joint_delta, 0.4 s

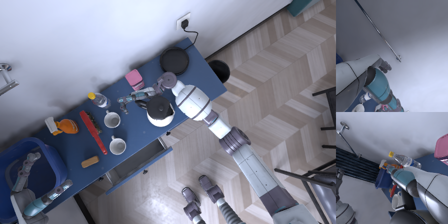R joints 67 13 -26 61 106 -79 23, 792 41 976, -62 78 2, 75 60 -27, 0, tips 83 118 98, 33 100 130, 7 104 137. L joints 45 42 11 117 72 -52 77, 724 320 1279, 38 -92 -6, -92 -39 3, 119, tips 21 13 152, 30 -130 154, 6 -130 154. Torso joints 473. Camera 601 -46 1855, 12 -8 -99, -56 -83 0

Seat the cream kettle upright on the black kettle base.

R504497506478510483471500t500500500i500500500m500501500 L500500500500500500500500
